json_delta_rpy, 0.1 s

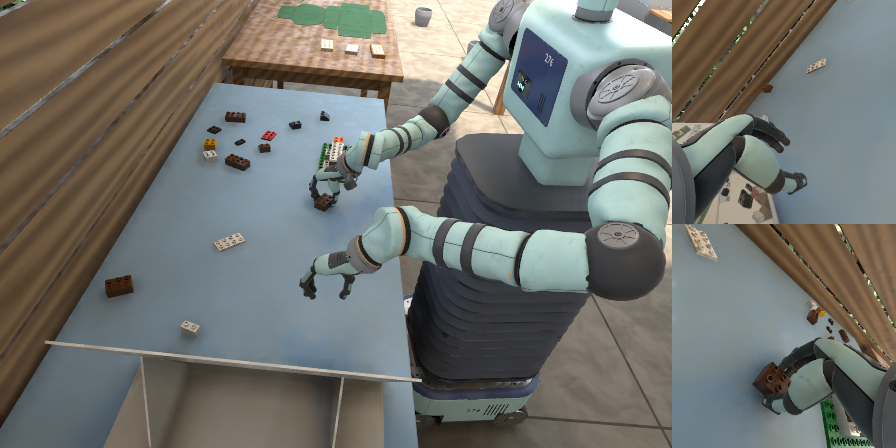R 492 -70 759, 0 0 -100, 83 -56 0, 32, tips 13 16 105, 17 61 105, 4 61 105. L 511 301 831, 0 0 -100, -99 17 0, 41, tips 12 -12 104, 18 -66 105, 3 -66 106. Base. Camera 590 831 1448, -11 -75 -65, -99 8 9

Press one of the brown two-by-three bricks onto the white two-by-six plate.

{"right": {"grip": 0.29}}
